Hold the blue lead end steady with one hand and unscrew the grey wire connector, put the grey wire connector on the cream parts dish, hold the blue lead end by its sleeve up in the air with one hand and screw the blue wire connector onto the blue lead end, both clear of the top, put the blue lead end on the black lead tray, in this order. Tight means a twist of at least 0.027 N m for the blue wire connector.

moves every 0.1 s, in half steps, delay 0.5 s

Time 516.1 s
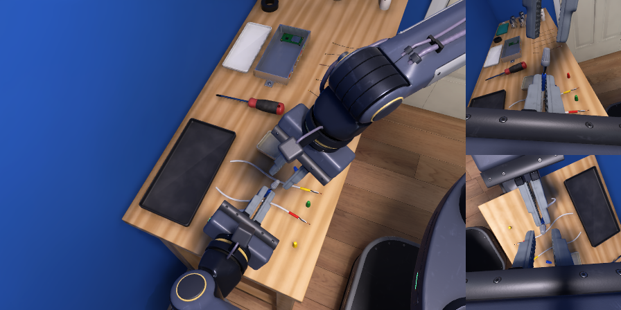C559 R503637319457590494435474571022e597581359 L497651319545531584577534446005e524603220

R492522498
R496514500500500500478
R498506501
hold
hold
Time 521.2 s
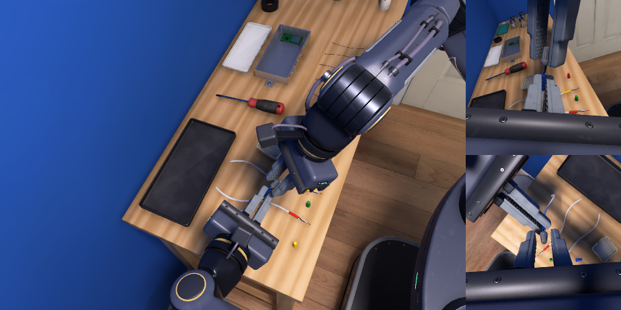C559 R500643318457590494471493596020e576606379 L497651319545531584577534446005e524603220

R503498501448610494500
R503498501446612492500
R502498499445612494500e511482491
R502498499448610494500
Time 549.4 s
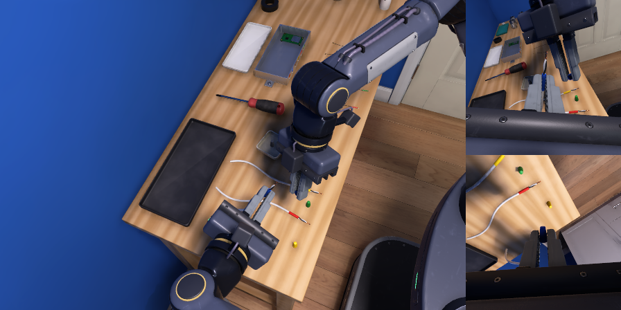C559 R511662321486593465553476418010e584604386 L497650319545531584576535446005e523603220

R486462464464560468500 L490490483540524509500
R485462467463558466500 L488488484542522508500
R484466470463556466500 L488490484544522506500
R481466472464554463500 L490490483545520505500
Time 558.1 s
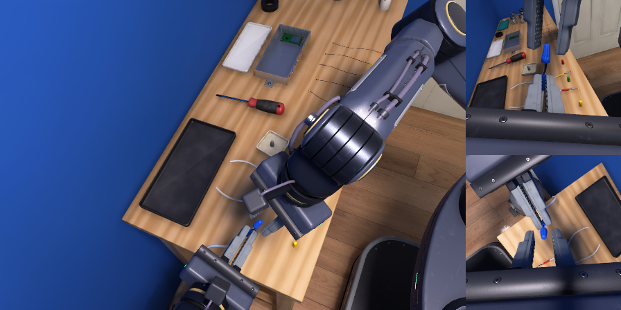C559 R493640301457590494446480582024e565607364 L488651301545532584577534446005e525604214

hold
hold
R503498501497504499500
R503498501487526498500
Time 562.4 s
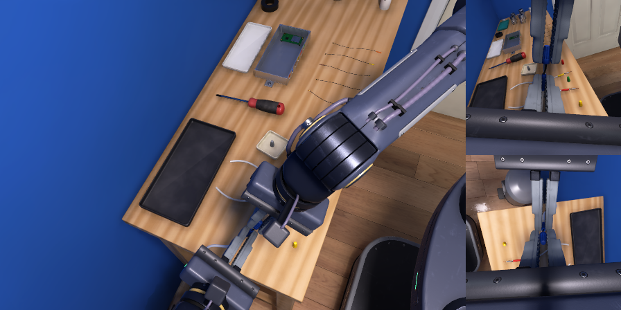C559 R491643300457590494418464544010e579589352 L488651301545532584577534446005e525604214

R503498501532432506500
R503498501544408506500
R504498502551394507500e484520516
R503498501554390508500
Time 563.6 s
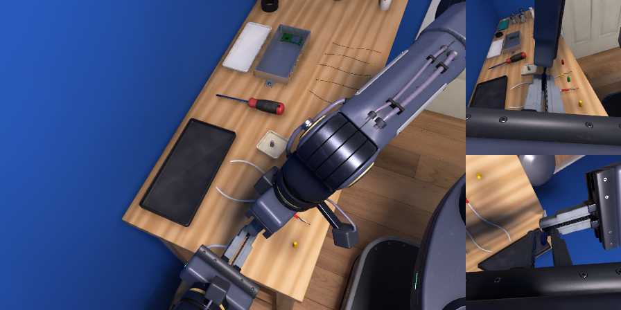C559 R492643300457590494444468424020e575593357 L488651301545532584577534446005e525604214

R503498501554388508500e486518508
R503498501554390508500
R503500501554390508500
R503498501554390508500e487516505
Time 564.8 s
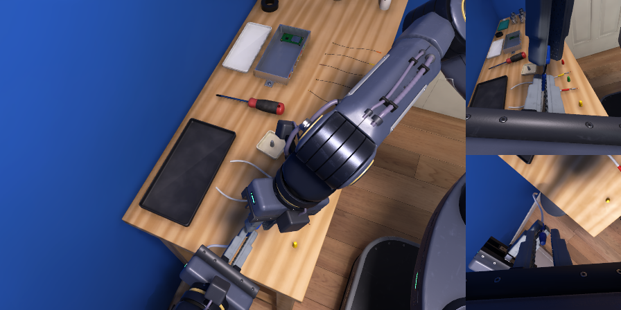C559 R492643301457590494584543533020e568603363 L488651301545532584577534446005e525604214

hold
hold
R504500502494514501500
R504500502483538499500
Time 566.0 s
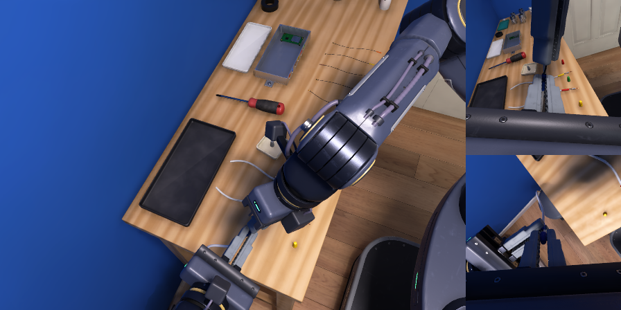C559 R492643300456590494580542544010e568603363 L489651301545532584577534446005e525604214

R503498501446610492500
R503498501446612492500e508486490
R503500501446612492500
R503500501446610492500
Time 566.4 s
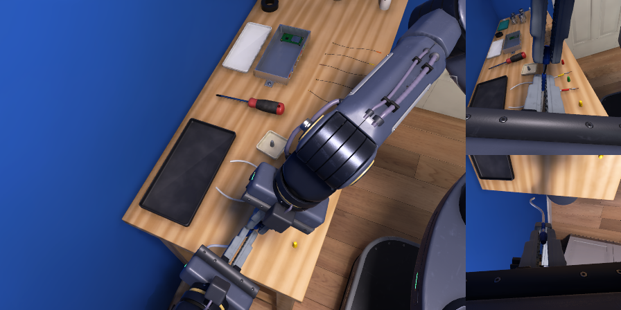C559 R491643300456590493580535452010e570600361 L488651301545532584577534446005e525604214

R504500500446610492500
R504498500446610492500e509490488
R504498500446612492500
R503500501446610492500
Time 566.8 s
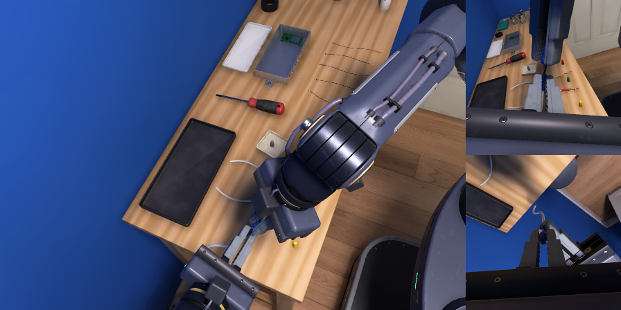C559 R491643300456590494520503402010e572597360 L489651301545532584577534446005e525604214

R503498501446610492500e509486488
R504500500446608492500
R503500501449602493500
R503500501459586494500
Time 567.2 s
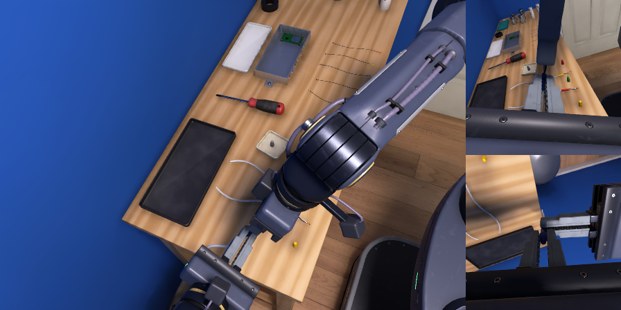C559 R491643300456590494454472416010e575594357 L489651301545532583577534446005e525604214

R503498501472556496500
R503498501487528498500
hold
R503500501500500500500
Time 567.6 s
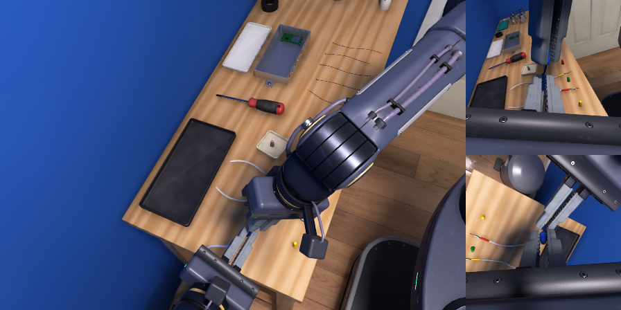C559 R491643300457590494410456497010e577591354 L488651301545532583577534446005e525604214

hold
hold
R504498500500500500510
Re496506505
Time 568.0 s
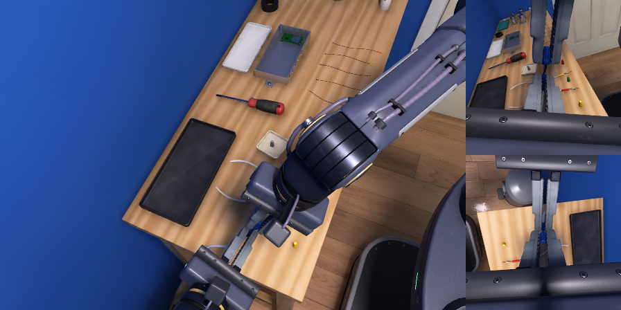C559 R491643300457590494417463543010e579589352 L488651301545532584577534446005e525604214

hold
hold
R501498502505486501500
R501498502518462503500
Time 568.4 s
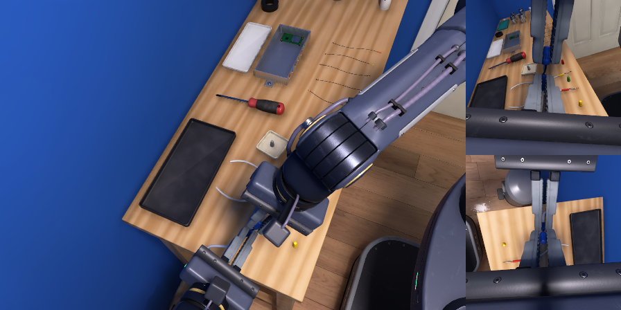C559 R491643300457590494418463544010e579589352 L488651301545532584577534446005e525604214

R502498503533434504500
R504498502544410506500
R503498501551394507500e484518516
R503500501554388508500
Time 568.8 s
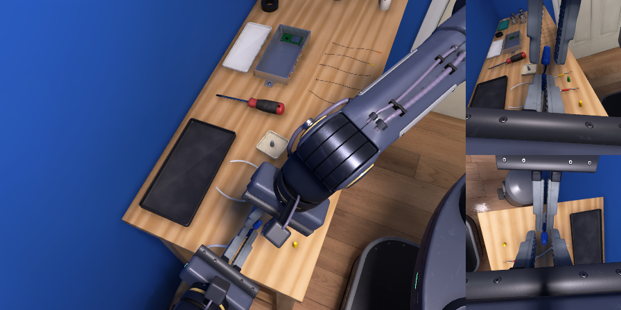C559 R492643300457590494418463543020e579589353 L488651301545532584577534446005e525604214

R501500502554390508500
R503498501554390508500
R504498500554388508500e485518514
R503498501554390508500
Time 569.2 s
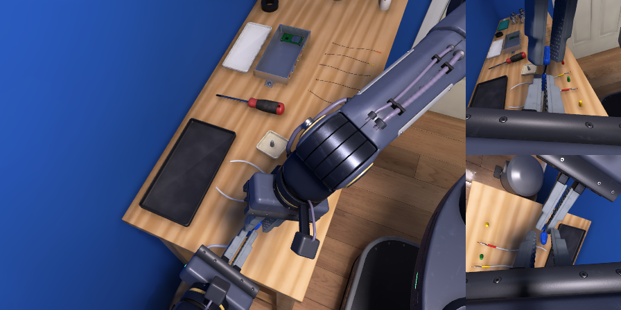C559 R492643300456590494411456488020e577591354 L488651301545532584577534446005e525604214

R502500503554392508500
R503498501554390508500e486518511
R503498501552390506500
R503498501554388508500
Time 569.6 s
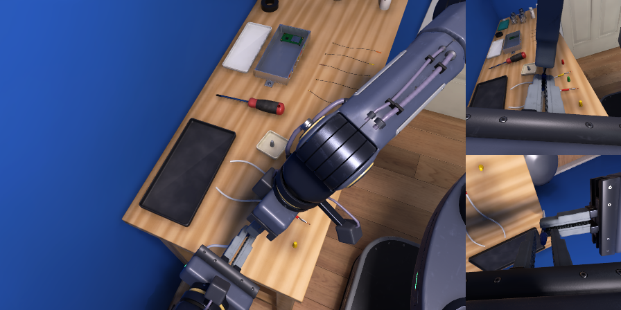C559 R491643300457590494453472416020e575594357 L488651301545532584577534446005e525604214

R503498501554388508500e486518508
R504498502554388508500
R501500502554388508500
R503498501554390508500e488516507
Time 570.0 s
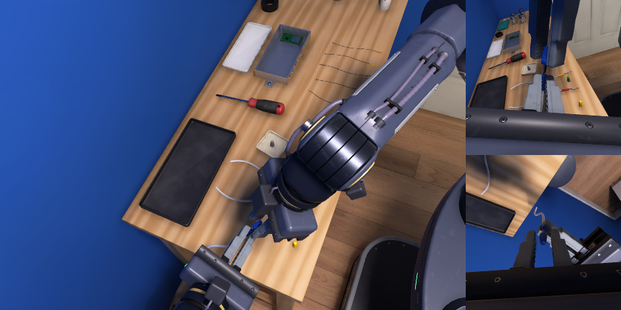C559 R492643300456590494518502402020e572597359 L488651301545532584577534446005e525604214

R503498501555388509500
R503500501554390508500
R503498501548400506500e490514503
R503498501539418507500
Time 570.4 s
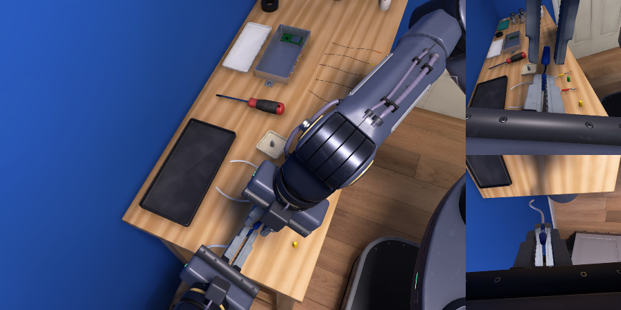C559 R491643301457590494583537459020e570600361 L488651301545532584577534446005e525604214

R503498501526444505480
R503498501513472502500
R503498501
hold
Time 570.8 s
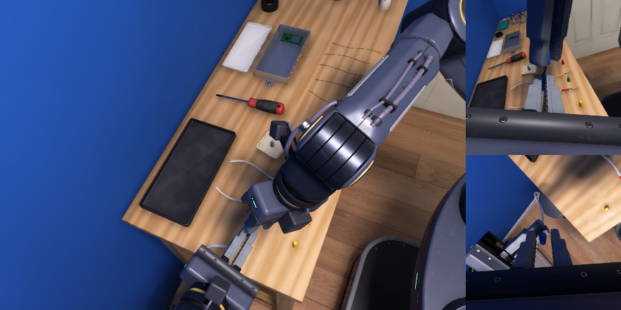C559 R492643300457590494580541543020e568603363 L488651301545532584577534446005e525604214

hold
hold
R503500501493514500500
R503500501483538499500e499500498
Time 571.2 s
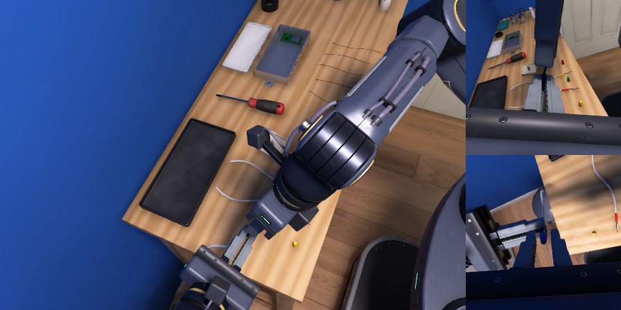C559 R491643300457590494559534573017e567604363 L488651301545532584577534446005e525604214

R503498501469568495500
R503498501456592494500
R503498501449604493500e507490496
R504500502446612492500
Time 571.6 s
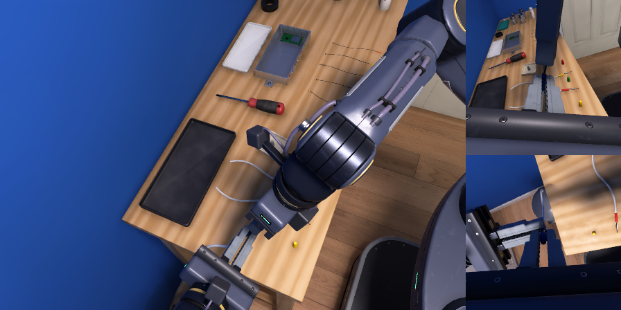C559 R491643300457590493560534573010e567604363 L488651301545532584577534446005e525604214

R504500502448610494500
R503498501449610493500e508488493
R503498501446612492500
R503500501446610492500
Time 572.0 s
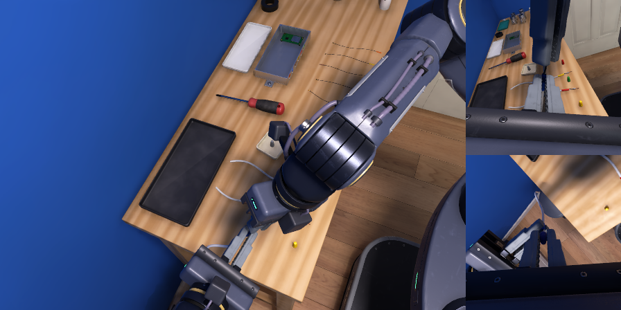C559 R491643300457590494587543524010e568603362 L488651301545532584577534446005e525604214

R504500502446612492500
R505500501446612492500e508490490
R503498501446612492500
R503500501446610492500
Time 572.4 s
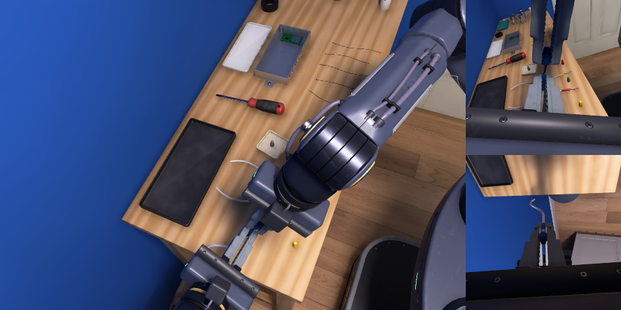C559 R491643300456590494575533443010e570600361 L489651301545532584577534446005e525604214

R503498501445612494500
R504500500446610492500e508488490
R504498500446610492500
R503500501446610492500
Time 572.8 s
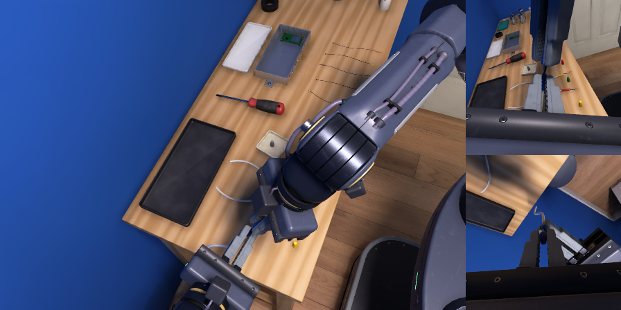C559 R491643300456590494511499401010e572597360 L489651301545532583577534446005e525604214

R503500501445612494500
R504498500446610492500e509490488
R504498500449602493500
R503498501459584494500
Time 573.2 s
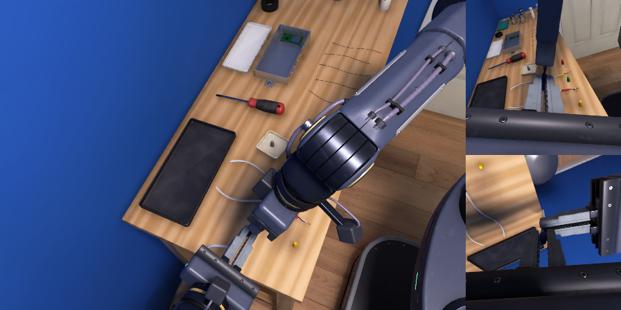C559 R491643300456590494446468422010e575594357 L489651301545532583577534446005e525604214

R503498501472558496500
R503498501487528498500
R503500501496508500500
hold
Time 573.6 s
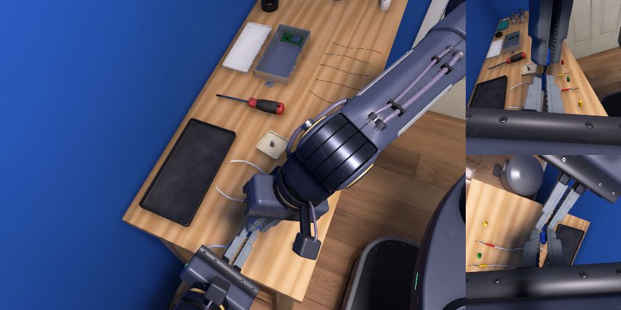C559 R491644300457590494410457507010e577591354 L489651301545532583577534446005e525604214

hold
R503498501500500500510
hold
hold
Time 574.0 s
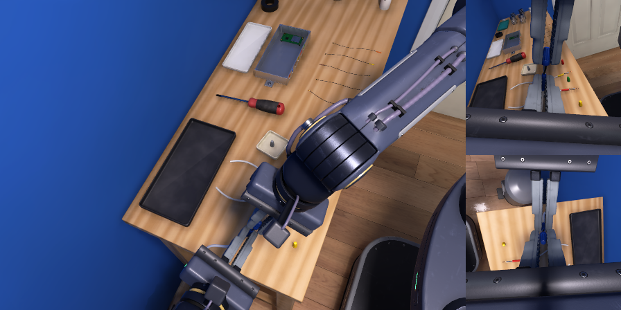C559 R491643300456590494418463544010e579589352 L488651301545532584577534446005e525604214

hold
R504498502507486500500
R504498502518462503500
R503500501533432504500e488514514
R503500501544408506500
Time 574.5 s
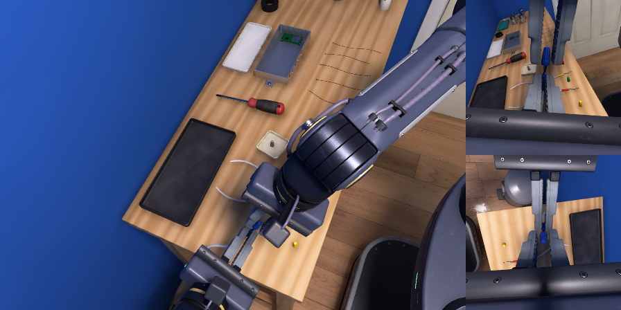C559 R491644300456590494418463544020e579589352 L488651301545532584577534446005e525604214

R503498501551394507500
R503496501554390508500
R503498501552390506500e482520513
R501500502552392506500
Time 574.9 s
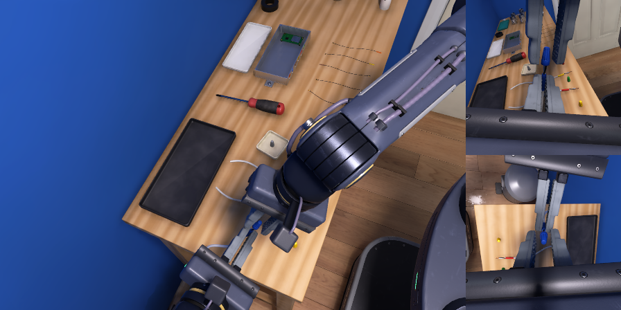C559 R491643300456590494414460533020e578589353 L488651301545532584577534446005e525604214

R501500502554390508500
R504498500554388508500e485516514
R504498502554388508500
R503498501554390508500
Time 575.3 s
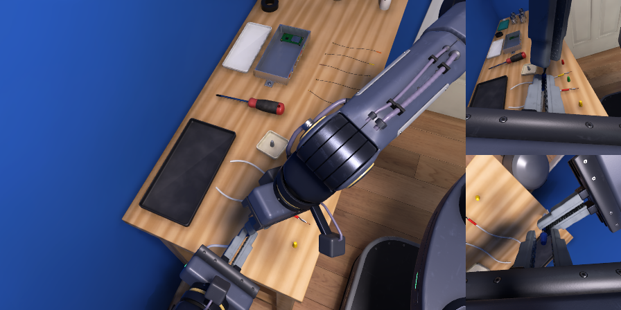C559 R491643300456590494420458456020e576592356 L488651301545532584577534446005e525604214

R503500501554390508500e486518508
R503498501554390508500
R502498503552390509500
R503498501554390508500e486518508
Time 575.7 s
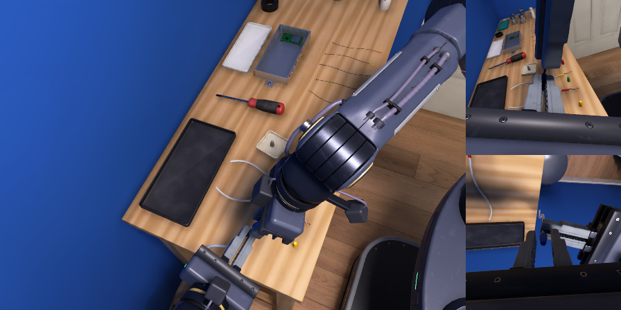C559 R491643300457590494489488401020e573596358 L488650301545532584577534446005e525604214

R504500500554388508500
R503498501554392508500
R503498501554390508500e489516504
R502498499554388508500
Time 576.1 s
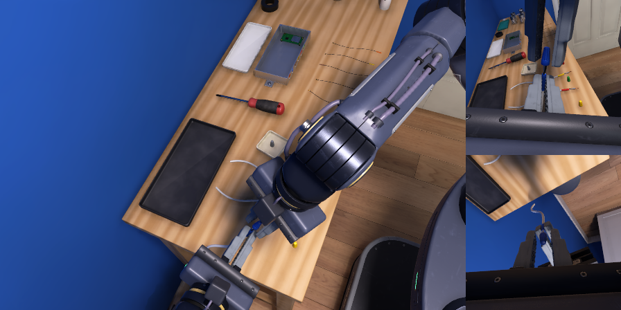C559 R491643300457590494561524425020e571599361 L488651301545532584577534446005e525604214

R501500502548398506500
R503498501541416506500e490512503
R503498501528442504480
R503498501514472503500
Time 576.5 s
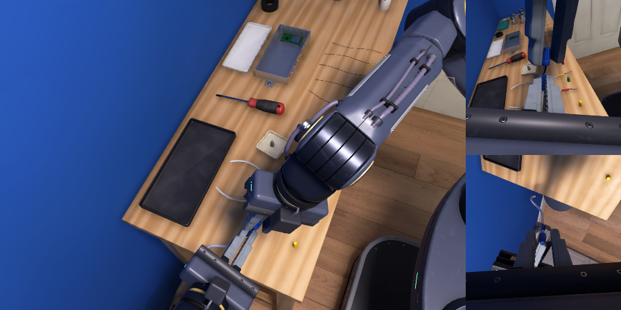C559 R491644300457590494590543490020e569602362 L488651301545532584577534446005e525604214

hold
hold
hold
hold
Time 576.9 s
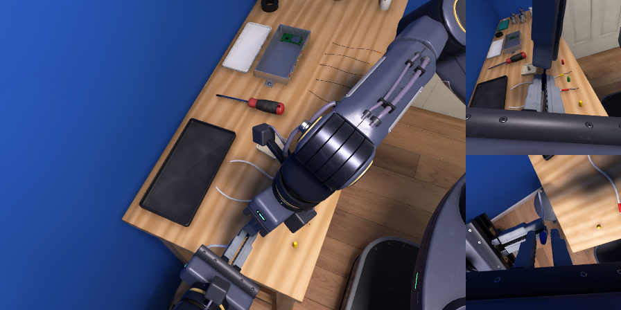C559 R491644300457590494565536568020e567604363 L488650301545532584577534446005e525604214

R504498502493514500500
R504498502482538497500
R504498502469566495500
R503498501456592494500e504494495
R503498501449606493500
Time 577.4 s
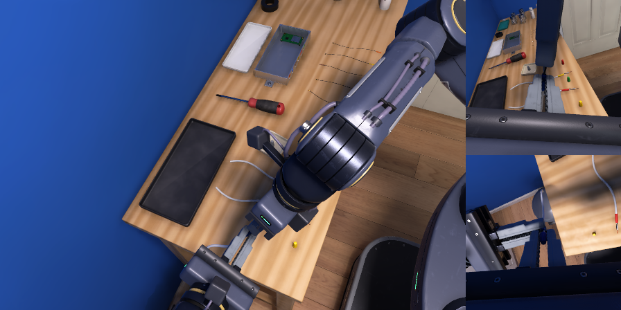C559 R491644300456590494559534573010e566605363 L488651301545532584577534446005e525604214

R503500501446610492500
R503498501446610492500e509486492
R504498502446612492500
R504498502448610491500e508488493
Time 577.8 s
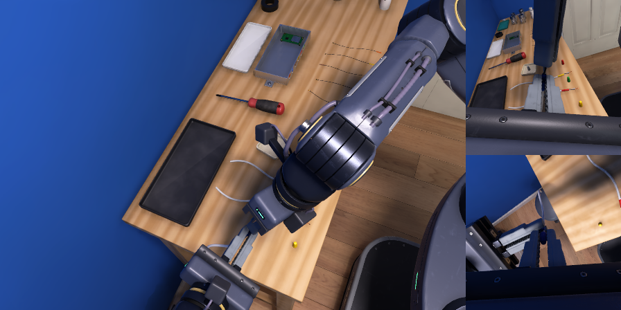C559 R491644300457590494575540552010e567604363 L489651301545532584577534446005e525604214

R504498502446612492500
R503500501446610492500
R504500500446610492500e508488490
R504498500448610491500
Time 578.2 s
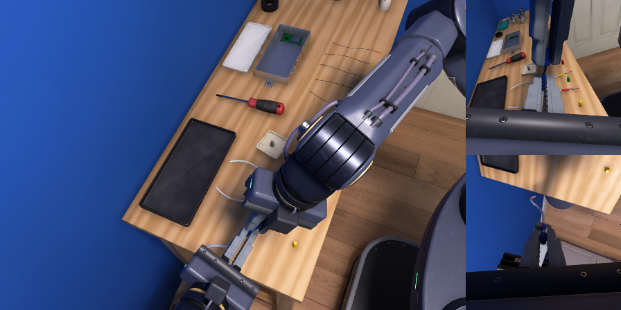C559 R491644300457590494589542481010e569601362 L489651301545532584577534446005e525604214

R504498502448610491500
R503498501446610492500e510488489
R503498501448610494500
R504498500446610492500
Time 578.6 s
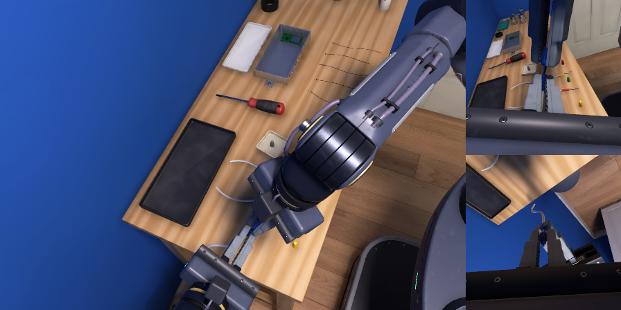C559 R491644300456590494538512408010e571598360 L489651301545532584577534446005e525604214

R504498500446612492500e509486488
R504500500446612492500
R503500501446612492500
R503498501452600494500
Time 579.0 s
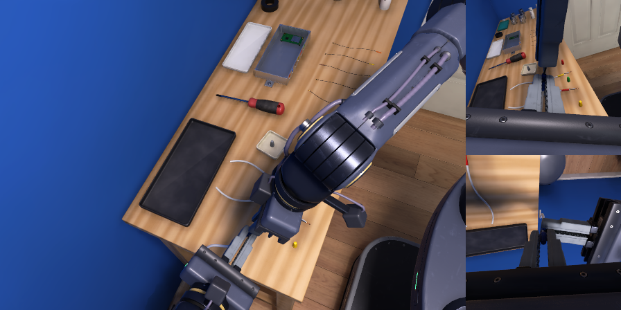C559 R491644300457590494471480406010e574595358 L489651301545532584577534446005e525604214

R503498501457584495500e507494491
R503498501472556496500
R504498502486528499500
hold
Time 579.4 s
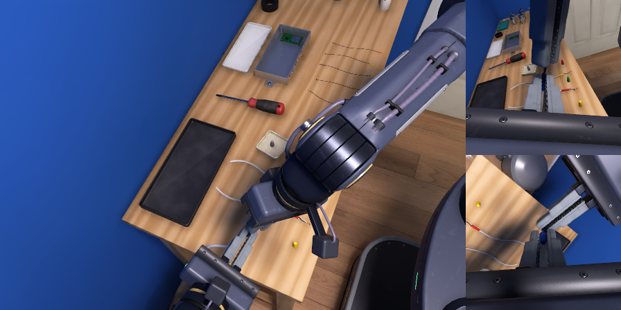C559 R491644300457590494413456476010e576592355 L489651301545532583577534446005e525604214

hold
hold
hold
hold
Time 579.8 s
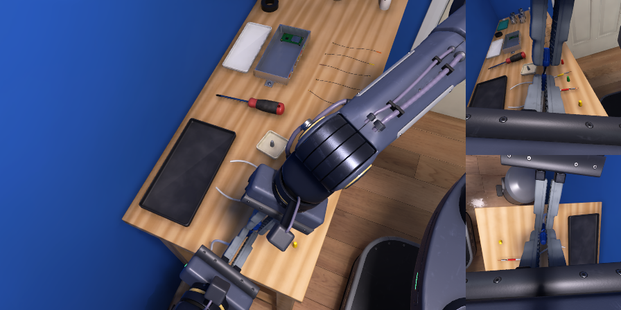C559 R491644300457590494415461536010e578590353 L489651301545532583577534446005e525604214

L503498501502498499500
R505500501
hold
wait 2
R503498501499500498516
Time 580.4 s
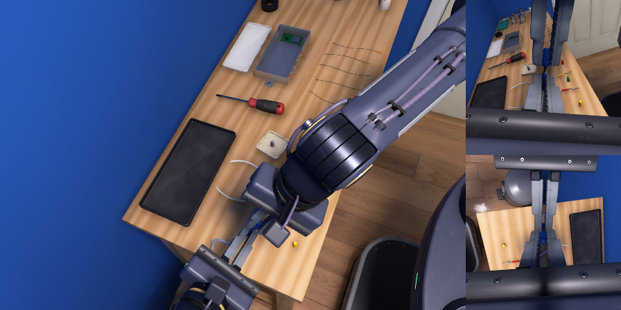C559 R491644300456590494418463544010e578590353 L489651301545532583577534446005e525604214

hold
hold
hold
hold
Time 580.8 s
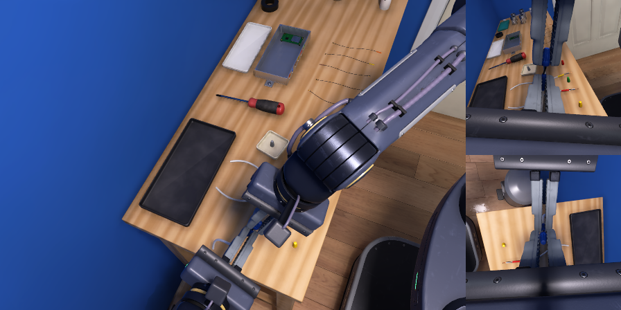C559 R491644300456590494418463544010e579589353 L489651301545531584577534446005e525604214

hold
R504494502
R508488502
R515476505
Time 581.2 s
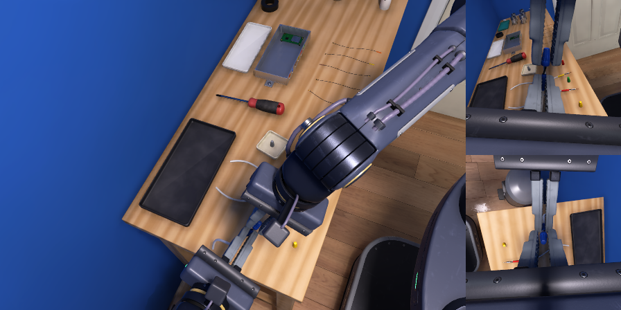C559 R491644300457590494418464544020e578590353 L489651301545531584577534446005e525604214

R523466507
R535466519 L500500504499502505500
R547476535 L495502508499504514500
R558488554 L487508517500508531500
